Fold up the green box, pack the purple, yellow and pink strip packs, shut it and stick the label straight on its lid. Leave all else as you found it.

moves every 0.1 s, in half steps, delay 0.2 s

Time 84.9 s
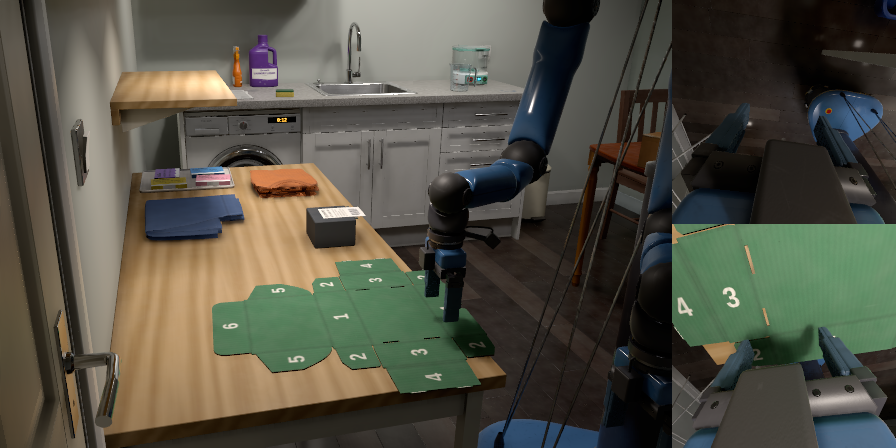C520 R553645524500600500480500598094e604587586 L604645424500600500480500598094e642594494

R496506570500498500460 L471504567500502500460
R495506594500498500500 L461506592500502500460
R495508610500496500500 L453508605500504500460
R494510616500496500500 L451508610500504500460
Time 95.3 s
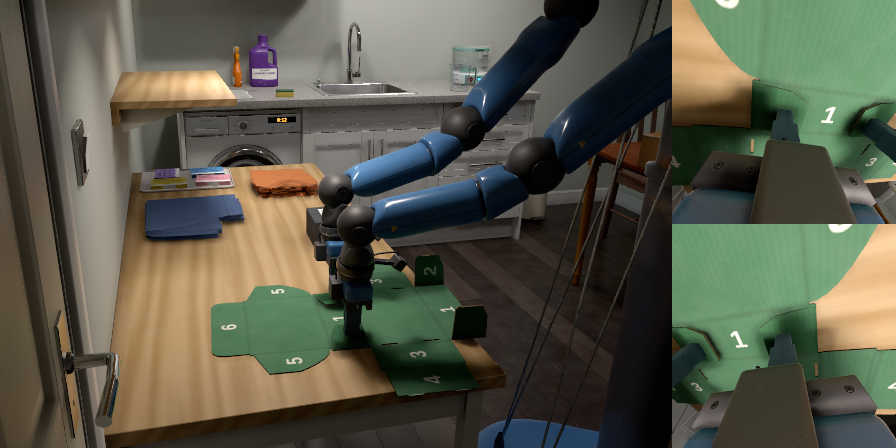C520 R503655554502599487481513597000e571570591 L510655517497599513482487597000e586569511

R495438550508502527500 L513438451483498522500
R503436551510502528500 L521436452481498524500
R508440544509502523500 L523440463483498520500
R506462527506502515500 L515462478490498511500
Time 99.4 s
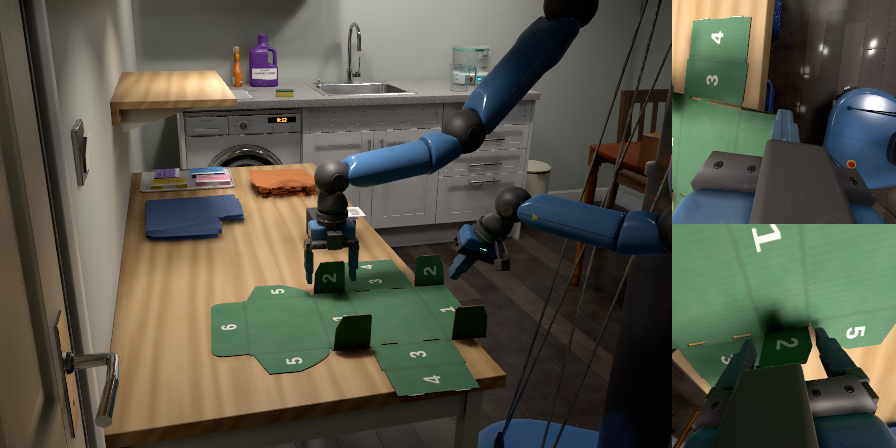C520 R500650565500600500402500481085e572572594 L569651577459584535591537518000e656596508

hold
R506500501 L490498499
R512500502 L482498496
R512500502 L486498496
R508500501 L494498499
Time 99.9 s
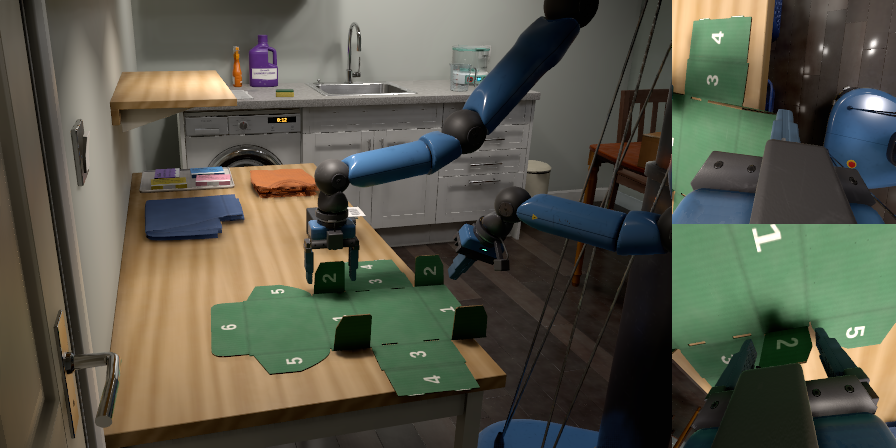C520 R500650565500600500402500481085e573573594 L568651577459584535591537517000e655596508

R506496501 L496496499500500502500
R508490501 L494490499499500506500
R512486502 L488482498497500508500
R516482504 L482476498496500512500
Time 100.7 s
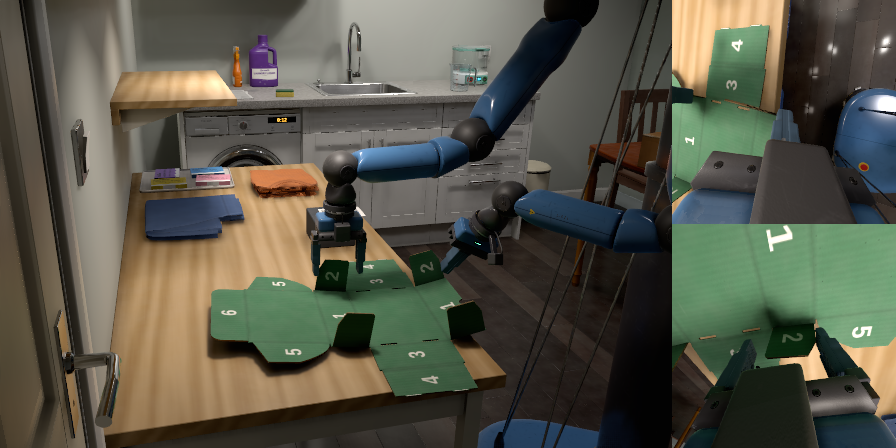C520 R504645566499600500402498481087e578578596 L563646576452581534588545516000e655596508

R545488508 L453480490495498522500
R545492508 L453484490495498520500
R547498510 L453488490495500520500
R547504510 L453494490495500520500
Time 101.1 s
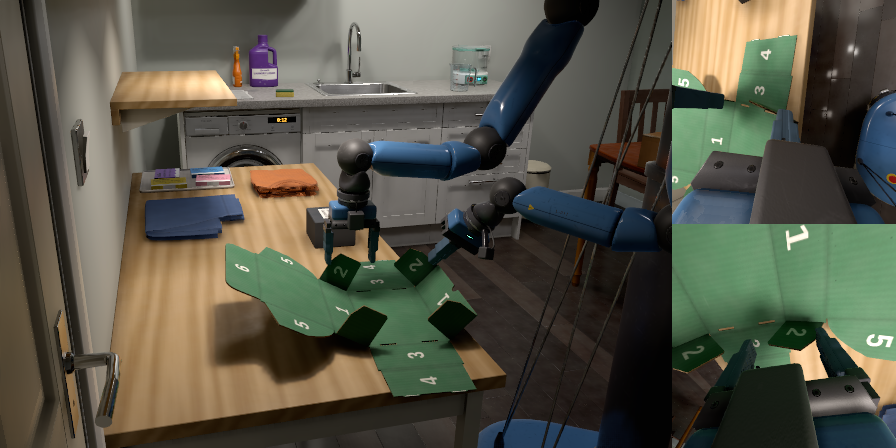C520 R511639567498600499402497481087e586583598 L555640574441574532581557515000e654596509

R543510510 L457500490496498518500
R537514507 L463504489496498514500
R533518507 L477504493
R529520506 L488506496
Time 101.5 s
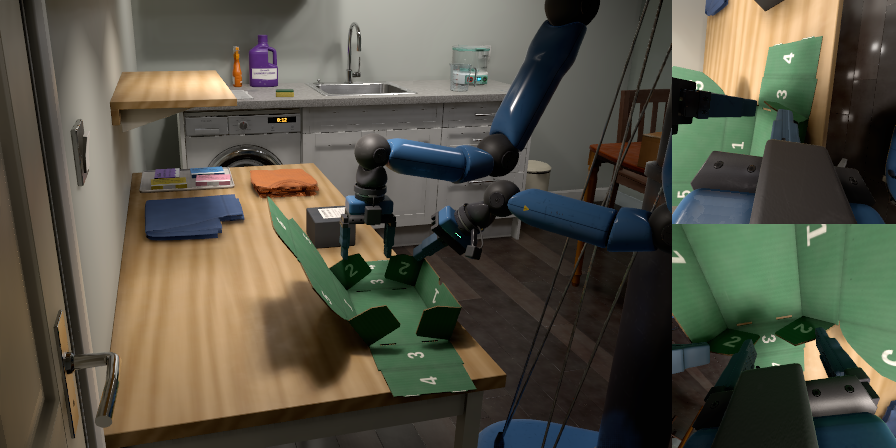C520 R520637569497600499402497481086e594588601 L546638573432566530572568514000e652596511

R524520505 L494504497500500502500
R516520504
R510518503
hold
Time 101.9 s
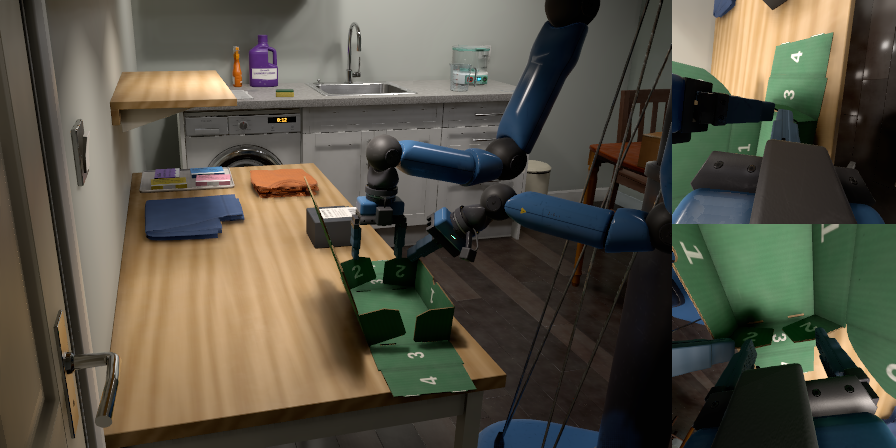C520 R525638570497600499402497481085e598590603 L543638572429564530569571513000e651596511

hold
hold
R502516502501502494475
hold
R504516503
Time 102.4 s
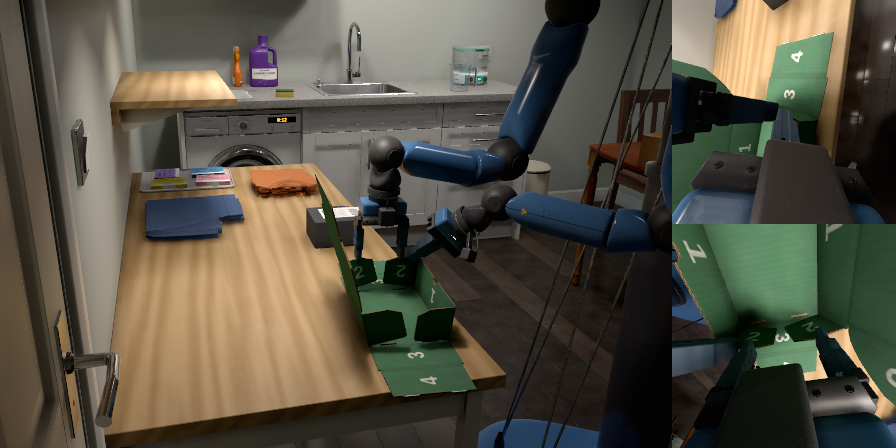C520 R526638570497600499402497481085e599590603 L543638572429564530569571513000e652596511

R504514501501502494500
R504510501501504496500 L500504502
R506512501500504498500 L502502500
R508512501500504498500 L504496499
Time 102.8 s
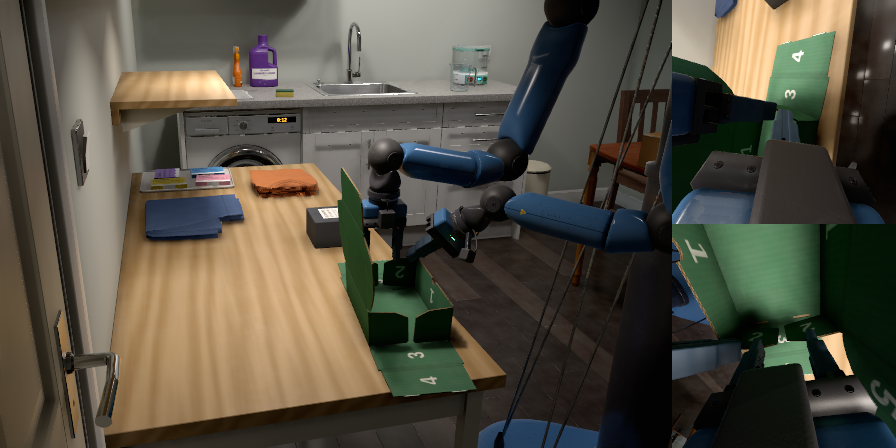C520 R527639570499600500402499482060e599590603 L543638572429564530569571513000e651597511

R508514499 L511486493500498498500
L519476476501492494500
L523472451503482490500
R506512497 L522478416509466481500
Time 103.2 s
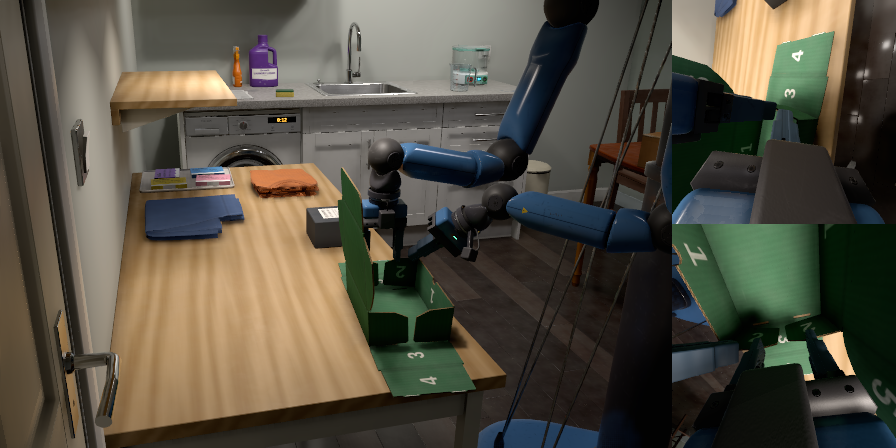C520 R527639570499600500401499484060e599590603 L544637571429564529569571513000e653596510

R507512493 L517486387514452474500
R507514491 L516490371516444470500
R505514491 L516494365517440468500
R505514491 L517496363517438466500
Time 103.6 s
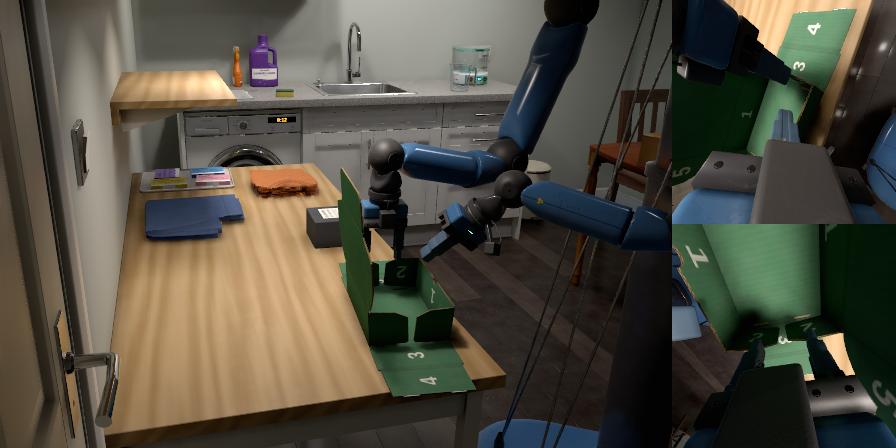C520 R527639569499600500401499484060e599590603 L549632554433572517572560535000e659596507

R505516493 L517498363515436464500
L509504364515436464500
R504518499 L496510368515438466500
R504518501 L483518371515438466500
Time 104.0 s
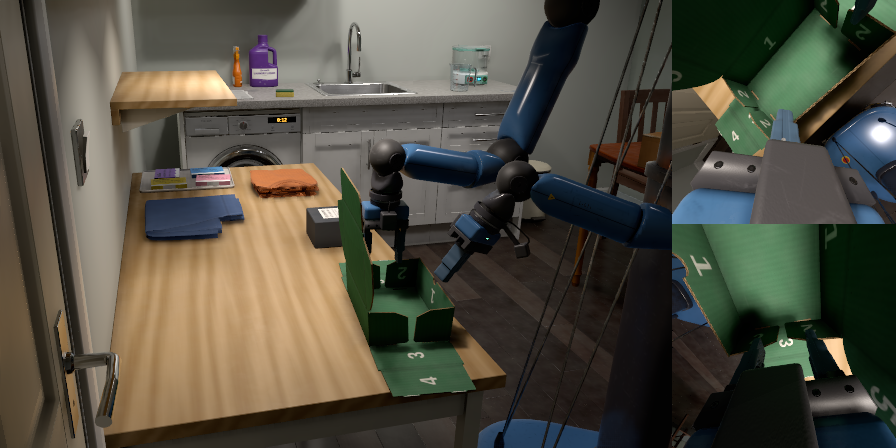C520 R528639567499600500401499484060e599590602 L553631525449586500560535572000e660596509

L473526373517438466500
L467530374515440466500
L466530378515440468500
L470536393512448471500
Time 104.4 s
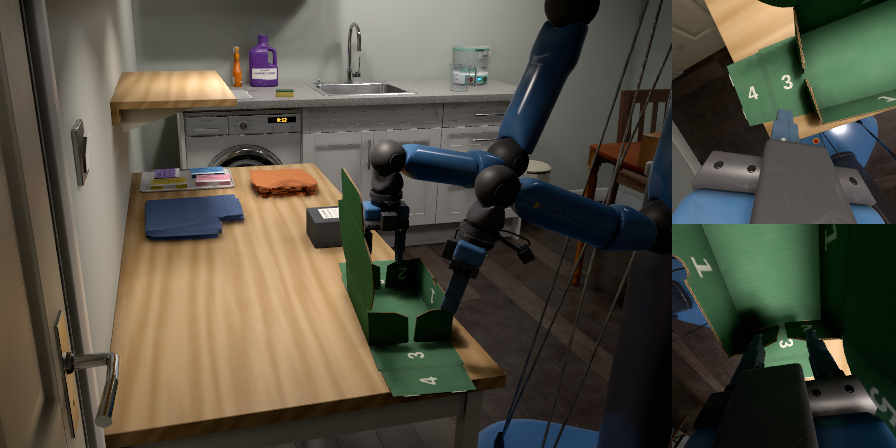C520 R528639567499600500401499484060e599590602 L551634497474596494527513596000e643596510

L478546412509460477500
L486558442506474487500
L492564467503488494500
L496554483500496498500
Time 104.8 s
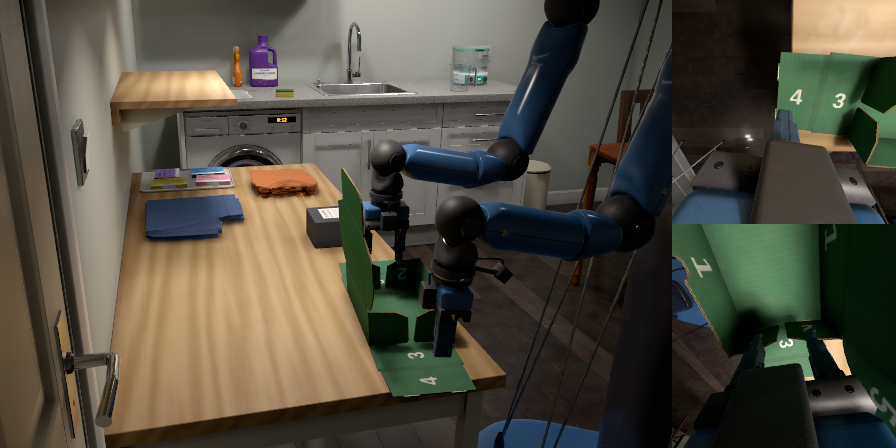C520 R528639567499600500401499484060e599590602 L546643474497600499490501600000e622591501

L499536492
L498518498
L498506500
hold
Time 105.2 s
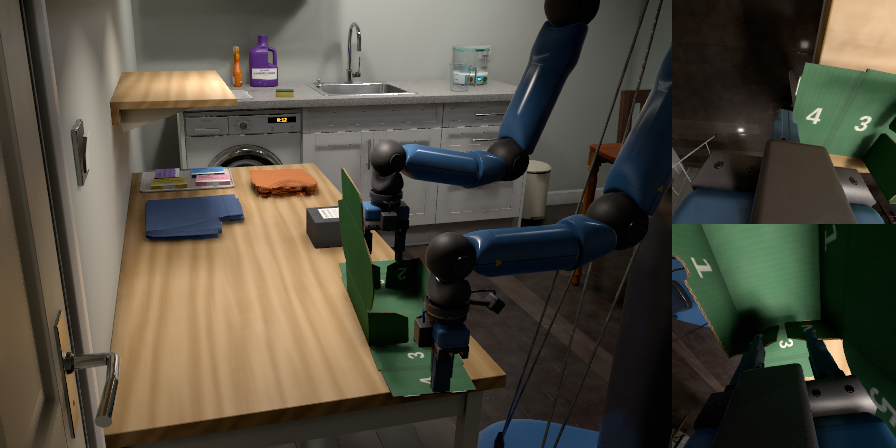C520 R528639567499600500401499484060e599590602 L545654469500600500484500599000e619590498

hold
L500510500
L502520500500502500500
L502518502500510500500
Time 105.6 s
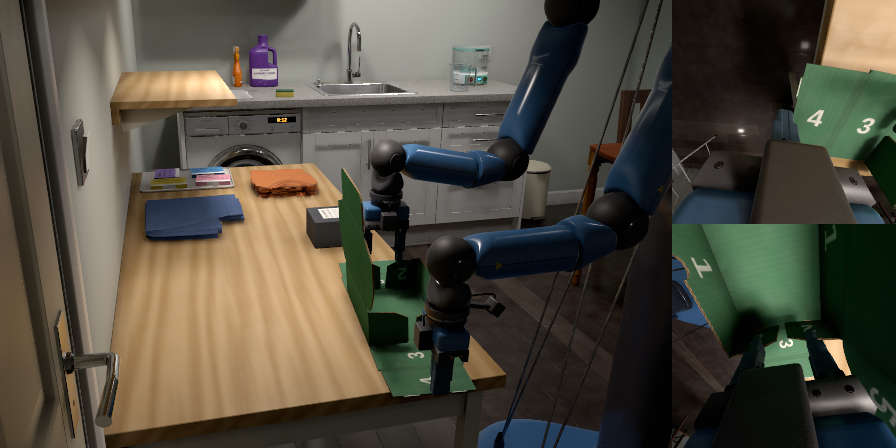C520 R528639567499600500401499484060e599590602 L545655469500600500485500599000e619590498

L497512504500516500500
L495506507500512500500
L496502512
L499500510
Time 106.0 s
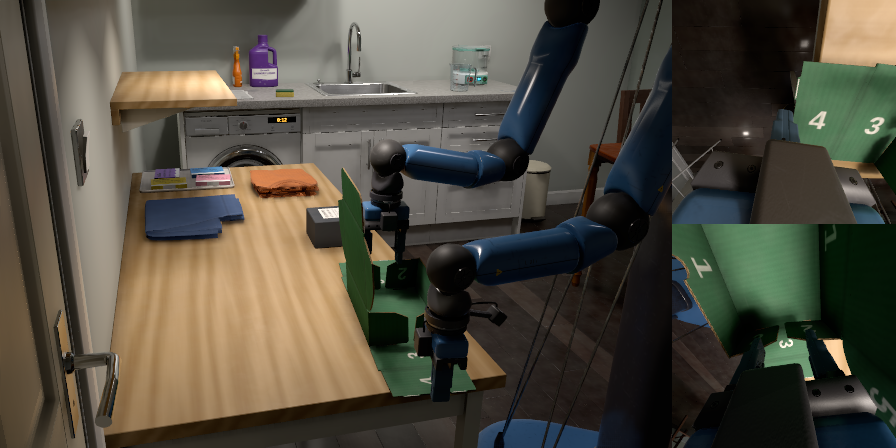C520 R528639567499600500401499484060e599590602 L545658469500600500492500600000e619590498

L499500508
L499496508500500502500
L499490508501502508500
L497484508501502520500
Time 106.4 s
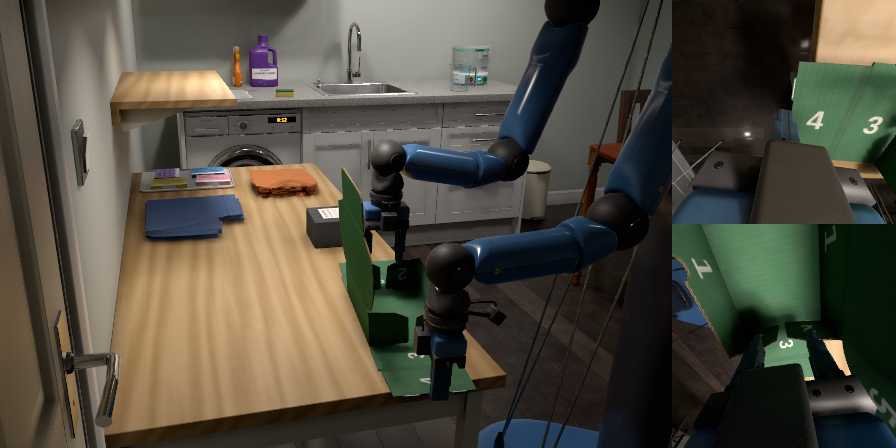C520 R528639566499600500401499484060e599590602 L545658470499600499493501600000e619590499

L497478508500500530500
L498472512502492533500
L498466518506484529500
L497464524513482520500
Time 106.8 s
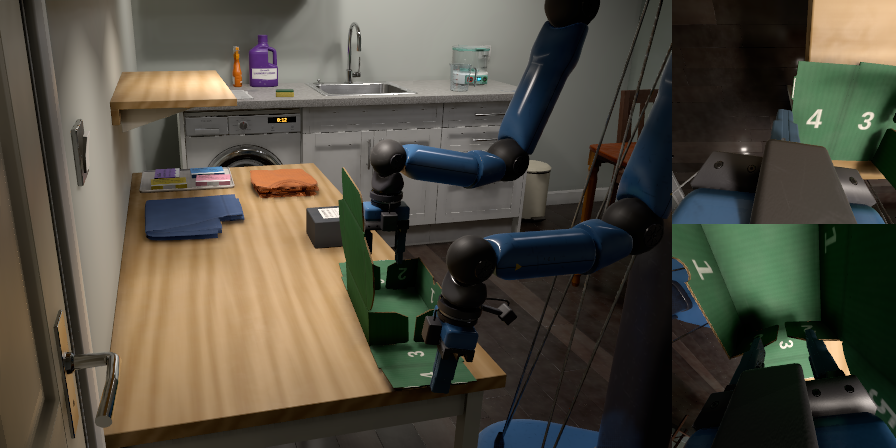C520 R528639566499600500401499484060e599590602 L545654470483598498492501600000e627593501

L496466530521484509500
L493466539526496504500
L490470547526506502500
L490496547523512497500
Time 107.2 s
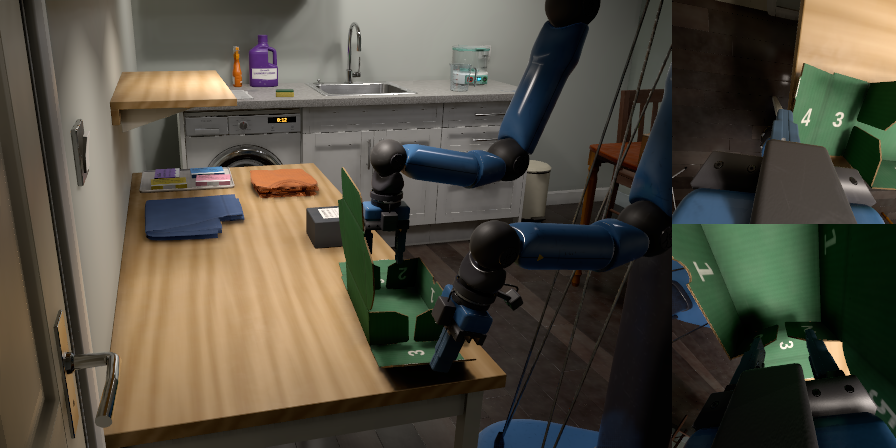C520 R528639566499600500401499484060e599590602 L545646475471595505481488597000e635595504

L490522543519512495500
L493534537515512492500
L494530531513512492500
L496508530511508493500
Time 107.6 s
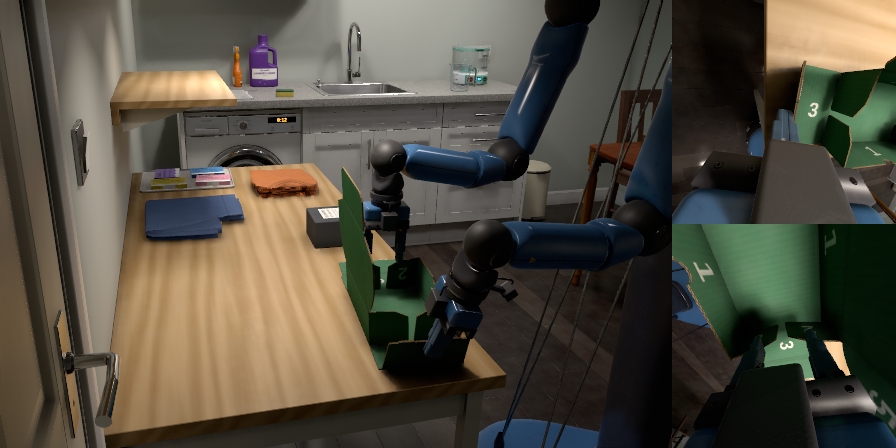C520 R528639566499600500401499484060e599590602 L543646484474594522488474596000e632594503

L496490532507504495500
L495474538
L492462541
L492462545498500500500
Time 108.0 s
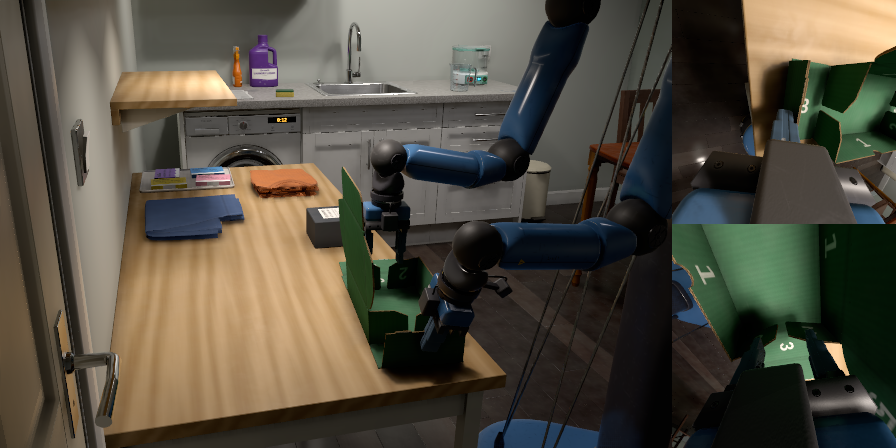C520 R528639566499600500401499484059e599590602 L542645489478593529491468594000e629593502

L490468547
L490476545
L490484541500500500500
L493492525
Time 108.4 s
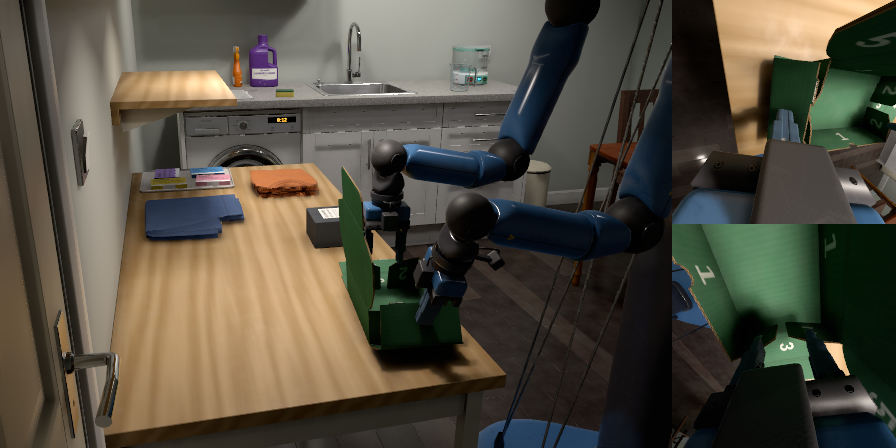C520 R528639566499600500401499484060e599590602 L541637499479594528491470595000e629593504

hold
L498502502
hold
L498502502500500498540
L498502502500500498540
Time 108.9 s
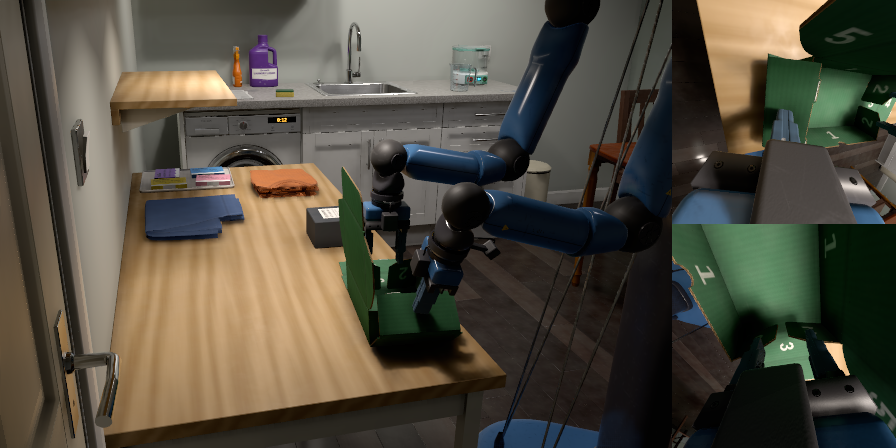C520 R528639566499600500401499484060e599590602 L540635503479594528491470595000e629594506

L498502502500500500540
L498502502500500500540
L498502502500500500540
L498502502500500500531
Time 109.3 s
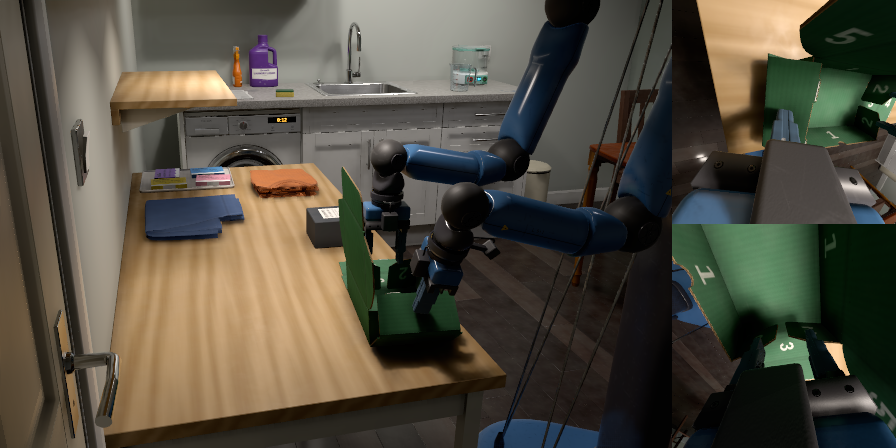C520 R528639566499600500401499484060e599590602 L540635503479594528491470595003e629593506

hold
hold
L497504504
L495512520508502499500
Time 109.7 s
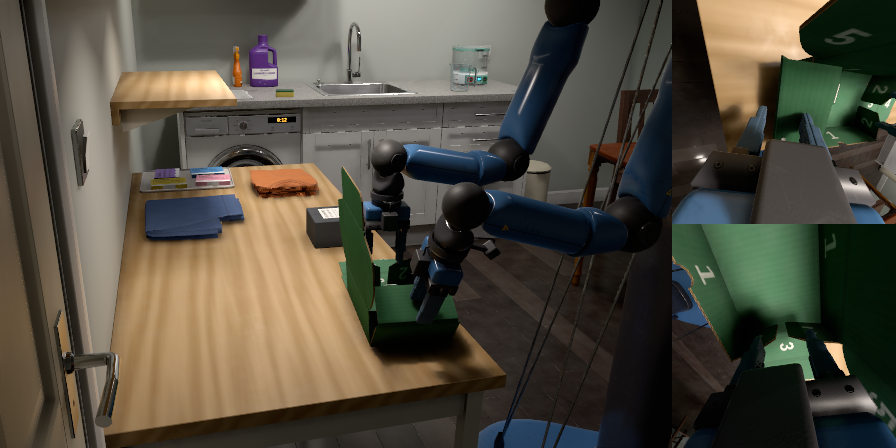C520 R528639566499600500401499484060e599590602 L540635503478594528491470595048e629594506

L493518535514502500500
L492518541518504502500
L493516539516504502500
L493514533510502501500
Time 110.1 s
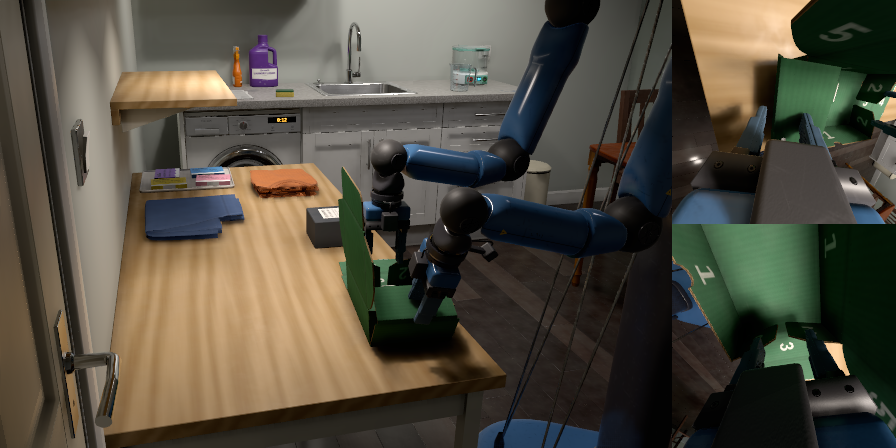C520 R528639566499600500401499484060e599590602 L540637507478592533491465593048e629594506

L494510529502500500500
L494508527488498498500
L495508524478496497500
L496508512474496496500
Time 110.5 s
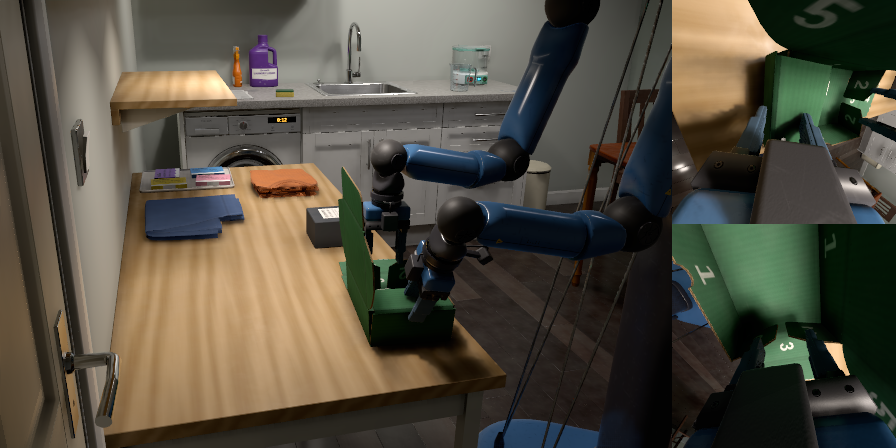C520 R528639566499600500401499484060e599590602 L538639514477589540493457590048e629594507

L498508502472496498500
L496510499472496500500
L494510497473494502500
L491516495475494507500
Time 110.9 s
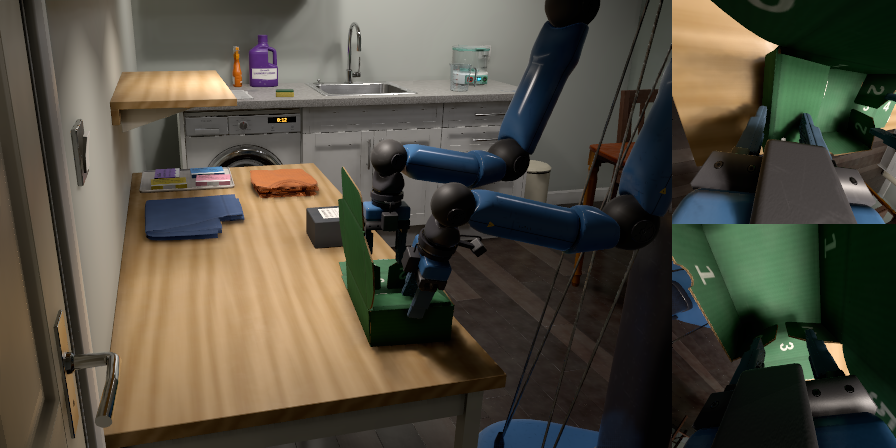C520 R528639566499600500401499484060e599590602 L538640517478595523490475596049e630594510

L487522490476494513500
L486524488475494517500
L484524488475494519500
L482524483477492521500
